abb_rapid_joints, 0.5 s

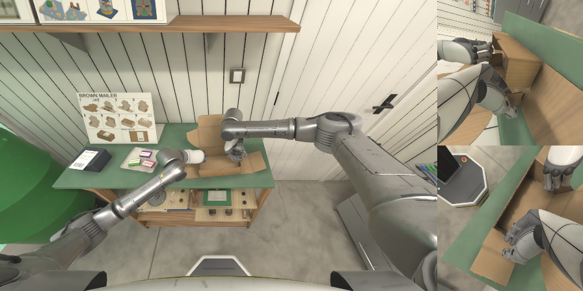R joints 70 32 -83 92 75 -82 -17, 605 -121 84, -1 -69 -72, -3 72 -69, 14, tips 16 35 134, 25 65 135, 7 66 135, -11 65 131. L joints 20 31 -43 107 30 -45 -46, 632 108 38, 65 5 -76, -7 100 0, 0, tips 18 -41 122, 19 -59 124, 7 -48 67, -11 -46 60. Torso joints 859. Base. Head 0 48. Camera 134 1 695, 67 0 -74, 0 -100 0
T_ROB_R: MoveAbsJ [69.9,32.3,-83.3,91.6,74.7,-82.0,-16.5], vmax, fine, tool0;
T_ROB_R: g_MoveTo 13.9;
T_ROB_R: Set_thumb [16.1,35.5,134.3];
T_ROB_R: Set_index [24.8,65.4,135.1];
T_ROB_R: Set_middle [6.5,65.7,135.0];
T_ROB_R: Set_ring [-11.4,65.4,130.8];
T_ROB_L: MoveAbsJ [20.0,31.4,-42.7,106.6,29.5,-44.8,-46.3], vmax, fine, tool0;
T_ROB_L: g_MoveTo 0.0;
T_ROB_L: Set_thumb [18.0,-40.7,122.5];
T_ROB_L: Set_index [19.4,-58.9,123.8];
T_ROB_L: Set_middle [6.9,-48.4,67.3];
T_ROB_L: Set_ring [-11.3,-46.4,60.0];
Set_torso [858.5];
Set_base [0.0,0.0,0.0];
Set_head [0.0,47.9];

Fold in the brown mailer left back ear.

T_ROB_R: MoveAbsJ [69.6,32.0,-83.6,91.2,74.8,-82.0,-16.7], vmax, fine, tool0;
T_ROB_R: g_MoveTo 20.6;
T_ROB_R: Set_thumb [16.0,35.2,134.7];
T_ROB_R: Set_index [27.3,78.7,137.5];
T_ROB_R: Set_ring [-11.4,72.4,132.8];
T_ROB_L: MoveAbsJ [20.1,31.4,-42.7,106.5,29.6,-44.8,-46.4], vmax, fine, tool0;
T_ROB_L: g_MoveTo 16.3;
T_ROB_L: Set_thumb [15.8,-28.0,121.7];
T_ROB_L: Set_index [16.8,-73.5,123.9];
T_ROB_L: Set_middle [6.9,-47.4,78.4];
T_ROB_L: Set_ring [-11.2,-43.6,70.1];
